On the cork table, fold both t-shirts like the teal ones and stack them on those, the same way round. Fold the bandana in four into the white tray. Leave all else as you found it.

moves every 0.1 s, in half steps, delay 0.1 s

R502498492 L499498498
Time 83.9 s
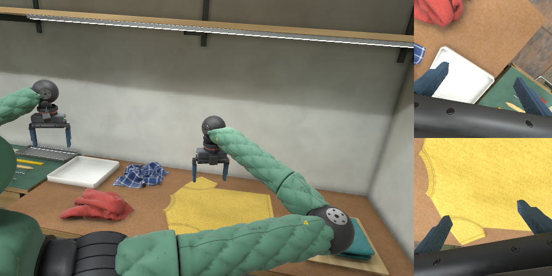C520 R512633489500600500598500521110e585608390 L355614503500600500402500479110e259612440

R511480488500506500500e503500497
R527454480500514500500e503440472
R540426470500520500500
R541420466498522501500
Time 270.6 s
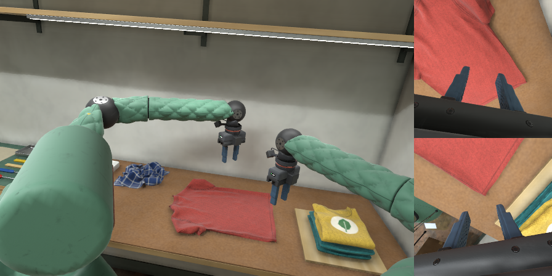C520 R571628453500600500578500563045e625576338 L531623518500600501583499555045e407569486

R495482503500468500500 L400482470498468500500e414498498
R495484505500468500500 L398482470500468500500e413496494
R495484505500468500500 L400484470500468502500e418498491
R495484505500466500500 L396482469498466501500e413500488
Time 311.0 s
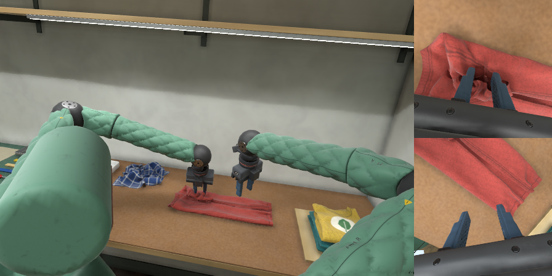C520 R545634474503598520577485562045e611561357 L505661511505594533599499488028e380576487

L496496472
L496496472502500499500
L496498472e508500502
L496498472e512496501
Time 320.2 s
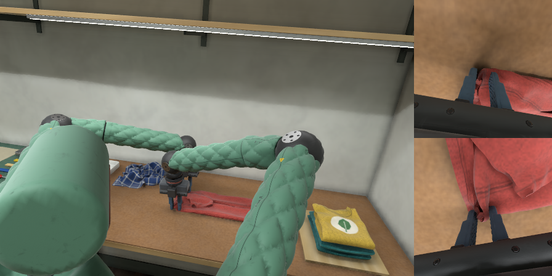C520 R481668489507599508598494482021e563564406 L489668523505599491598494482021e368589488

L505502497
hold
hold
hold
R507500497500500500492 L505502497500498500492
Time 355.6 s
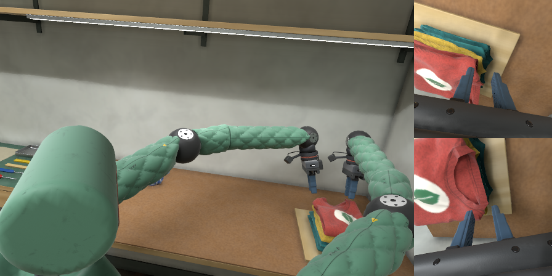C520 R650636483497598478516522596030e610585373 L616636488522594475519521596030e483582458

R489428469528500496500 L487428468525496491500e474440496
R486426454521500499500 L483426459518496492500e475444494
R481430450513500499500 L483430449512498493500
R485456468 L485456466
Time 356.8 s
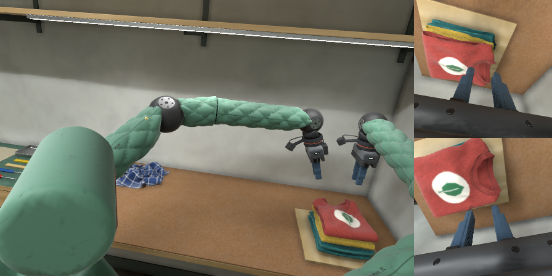C520 R647615472500600500516500599030e621576349 L613615478531595495517500599030e469559459

hold
hold
R493496496500500500530 L490496500500500500530
R474494496500504500500 L454494512503504507500
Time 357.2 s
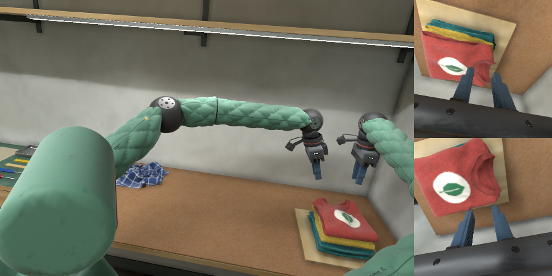C520 R646615472500600500516500599030e621576348 L613616479531595495517500599030e469559459

R451492497500508500500 L416494525504508511500e466496523
R439492498500510498500 L396490533505510514500e453490526
R437492496500510500500 L394490533505510515500e453494524
R440494494500508500500 L394494533506512518500e453498524
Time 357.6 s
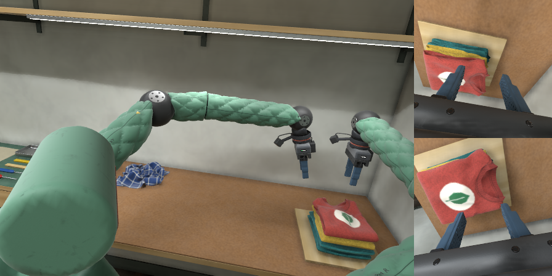C520 R638614472501600500521500598060e621575347 L599615483524597496521499598060e459555463

R444494495500508500500 L398494533505512515500e454496522
R447496498500510500500 L403496535504510511500e451502523
R447498498500512502500 L403500539502510509500e444508528
R449498500500512500500 L402500541501512506500e444512530
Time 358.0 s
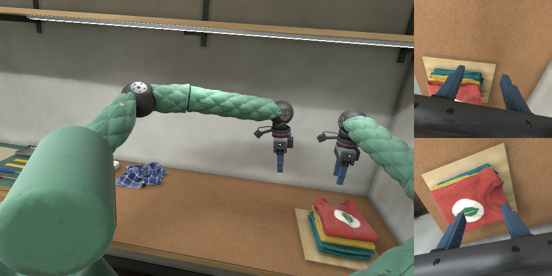C520 R627614471501600500528500596060e621574345 L578614490514599498529498596060e444550468

R449498500500512500500 L404500541501512506500e445512526
R449500498500512500500 L404500539503512507500e443514524
R451500499500512500500 L405500537503512507500e443516524
R451500499500512500500 L404500539501512506500e442514521
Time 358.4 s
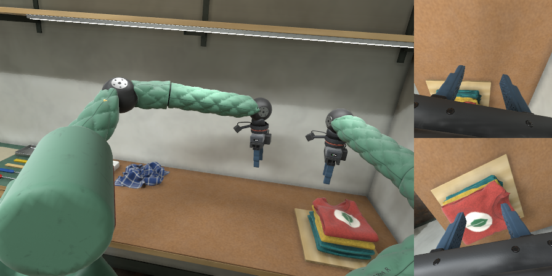C520 R616614471501600500536500593060e621573345 L558615499510600499537498593060e428550473

R449500498500512502500 L404500539501510506500e444516520
R451500499500512502500 L406500540501510504500e445514516
R451500499500512500500 L406500540501512504500e445516516
R449500498500512500500 L404500541503512507500e445518514
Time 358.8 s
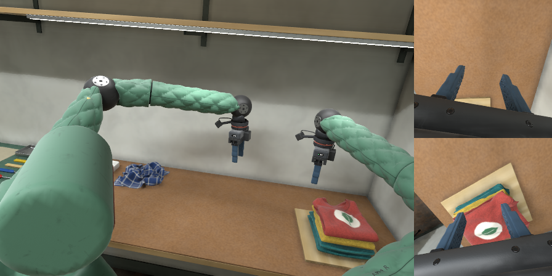C520 R606615471500600500544500590060e620572346 L538616508506600499545498589060e411550477

R449500498500512500500 L404502539503512507500e448520512
R451500499500512500500e489498522 L404502539501510506500e446520510
R453500499500512500500e489496522 L411500537501510504500e451518509
R469498499 L444498522
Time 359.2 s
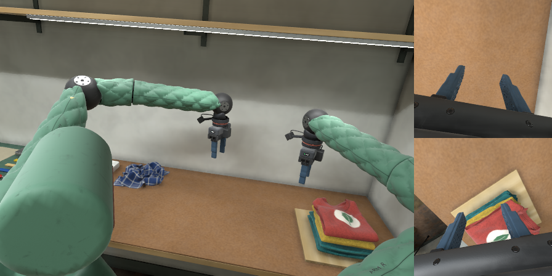C520 R596616471500600500552500585060e619570347 L518617517502600500552499585060e396551478

R488498499 L478496507501502502500
L500498498
hold
hold
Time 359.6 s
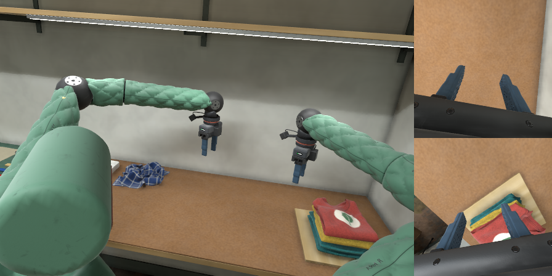C520 R592616472500600500555500584060e619569348 L511617520500600500555499584060e391552478

hold
R498496500
R500500502 L499494498
hold
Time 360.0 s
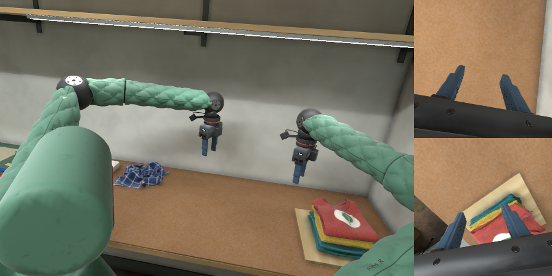C520 R592616472500600500555500584060e619569348 L511617520500600500555500584060e391552478

hold
hold
hold
B500502503
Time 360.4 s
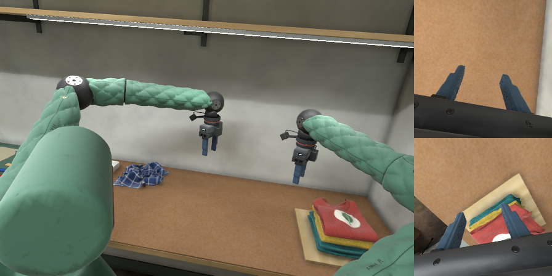C520 R593616472500600500555500584060e619569348 L511617520500600500555500584060e391552478

B500508514
B499516530
B498524545
L487498503 B498530557
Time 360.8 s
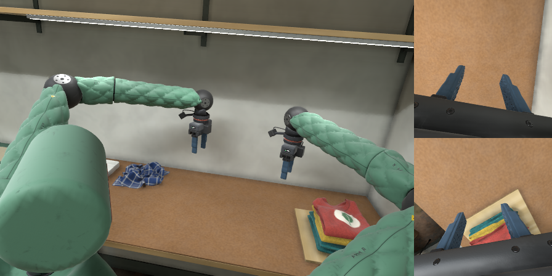C520 R579617483500600500549500587060e614569358 L495616526499600501549500587060e380552477

B498535566
R501498496 B497538571
B497538570
B497536569
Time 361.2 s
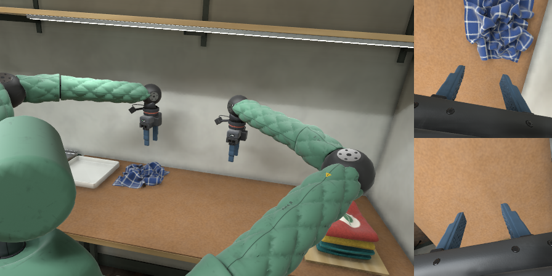C520 R529617513500600500532500595060e590569394 L438617539500600500532500595060e338552469

B498531559
B498526549
B499517531
B500508515
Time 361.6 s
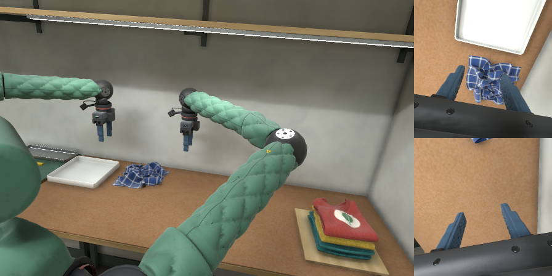C520 R485616529501600500516500599060e562569424 L391617540501600500517500599060e301552455

hold
hold
hold
hold
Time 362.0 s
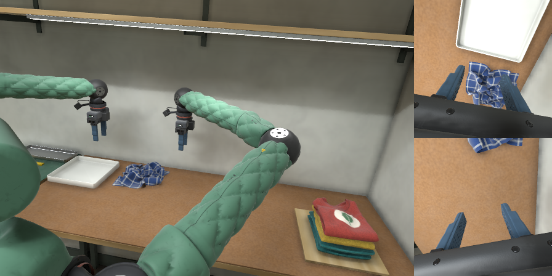C520 R482617531500600500515500599060e557570428 L388616540500600500515500599060e295552452

hold
hold
hold
R492506506502516500475 L511506507502484499475 B500500500
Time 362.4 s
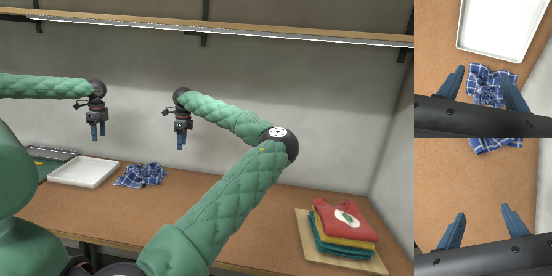C520 R481616531501600500515500599060e556569429 L387616540500600500515500599060e295552452

R484514515503530503500 L517514514503470497500
R479518520505536503500 L520520519503464495500
R481518520505538503500e481508520 L522518522503462495500e534508520
R482516516505538503500e478506522 L522514520505462495500e536504521
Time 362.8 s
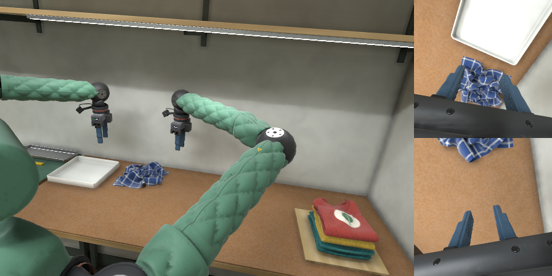C520 R478620534499600502535498594035e555570430 L391620544502600502494498600060e297553454

R482514516507538504500e478510522 L523514518505464495500e534508520
R481518518507538504500e478512524 L523516518505464495500e534514522
R481520520505536503500e476512525 L520518519503464495500e536514523
R481518520505536503500e476512525 L520516521503464495500
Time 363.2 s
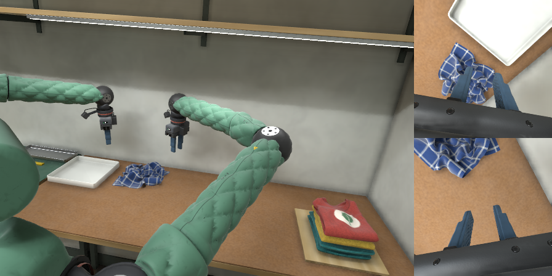C520 R474624538498600507560496580035e552570432 L396624548504600506467495594035e302552456

R481516518505536503500e476512523 L520518519503462495500
R482516516505536503500e476512523 L521518517505462495500
R482516516505536503500e474512525 L521516517505464495500
R481516518505538503500e474512525 L522514520505464495500
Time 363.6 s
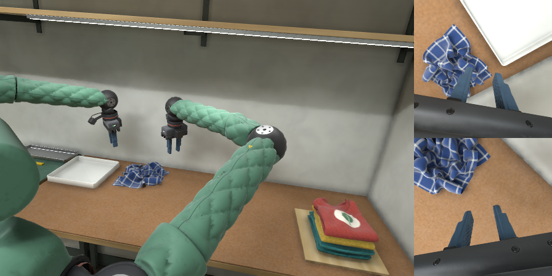C520 R471629543498599511579495561035e549570435 L400629553506599510442495582035e307551457

R483518519505536503500e471512526 L520518519503464497500
R482522523505534505500e471516528 L520522521503466495500e534536531
R485528527503534505500e468522530 L521528523501468494500e526556537
R487530530503534505500e468524531 L518532527501468494500e531552536
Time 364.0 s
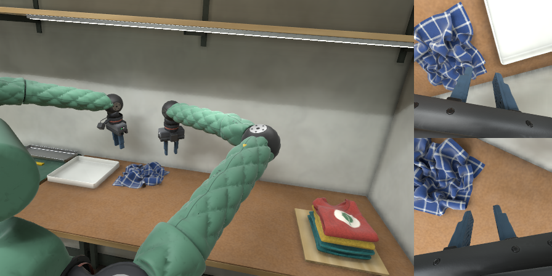C520 R467633548498599515592496538035e546571438 L405633557506599514423496564035e313552460

R485528527503532505500e468524531 L521530525501468494500
R486526525503532505500e466524531 L521526523501468494500
R486528525503532505500e466526529 L523528524501468494500
R485530527505532505500e464528533 L521530525501466494500
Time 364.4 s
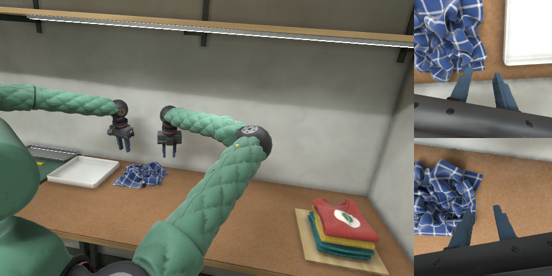C520 R464640554499599516599499514035e541573442 L410640563506599515410499544035e318558464

R487530530503532505500e464528531 L520530527501466494500
R487528528503532505500e462528532 L521528525501468494500e538550530
R485526527503530505500e462528530 L519528523501470494500e530562532
R490516514503518503500 L509516512503482497500e521548523
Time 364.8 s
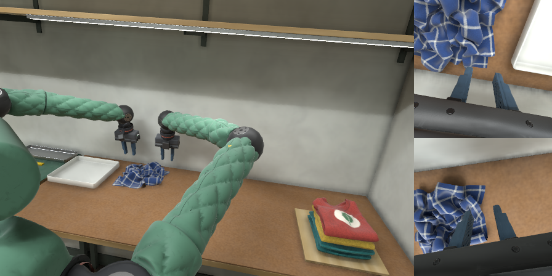C520 R462647561499598519600503490035e536576446 L414647569506598517402503521035e325562468

R497502503 Le515528514
L501492496
R499494496500500500500 L501494496
R500500500500500500495 L500500500500500500497
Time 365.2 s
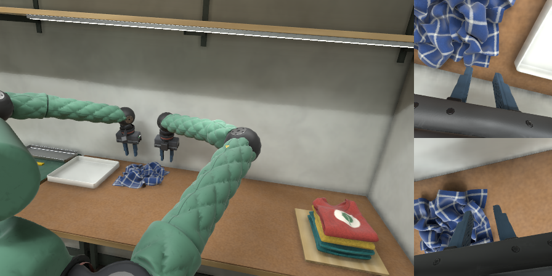C520 R461649562499598520599504485035e534577447 L415649570506598519401503516035e326566470

R499510514502500499500 L502510509502500500500
R498520524507500497500 L507520516504500501500
R499524529507500497500 L508524520504500501500
R503524531507500497500 L508524520506500501500
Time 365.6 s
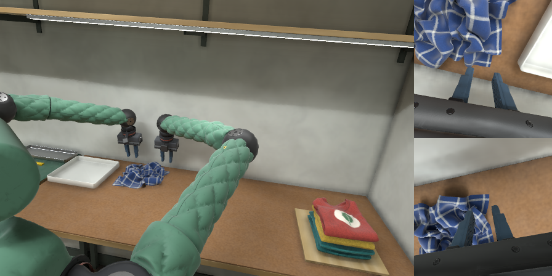C520 R461652566500597522599503485030e532579449 L416652573506598520401503516032e327568471

R501524531509500498500 L508522520506500499500
R500522527509500496500e468526523 L508522518506500499500
R499522514e473526520 L504522511
R497520505e477526517 L501520502
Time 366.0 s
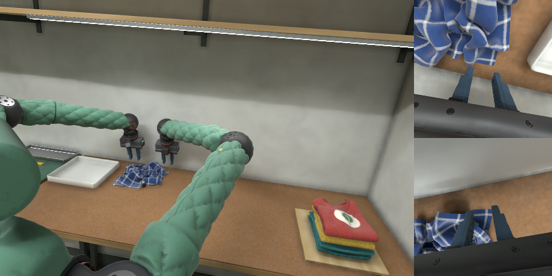C520 R461658572502596527599502485030e529582451 L418658578506597523401502516032e331572473

R500522498 L499518498
R500522498 L499518496
R500522498 L499520498e522526511
R499520498 L499518498e523528514
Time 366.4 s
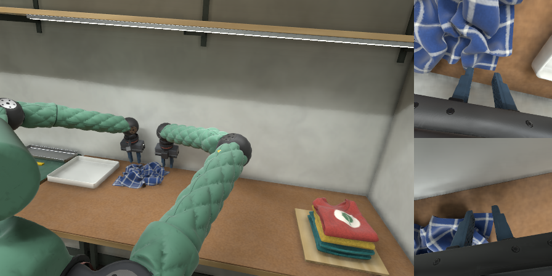C520 R461663573503596527599501485030e528584452 L418662578506597524401502516032e331574474

R498512489498500501500 L499512496498500501500
R498504483493500503500 L498506491496500501500
R497500479491500502500 L498504489496500501500
R495500478492500500500 L498502491496500501500
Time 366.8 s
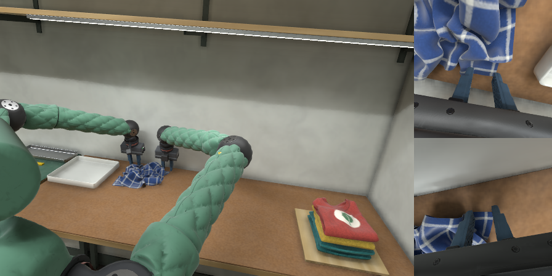C520 R461666571501597524599502485030e529586453 L418666577505597522401502516032e332575474

R497498487494500501500
L499498498
L499498498
hold
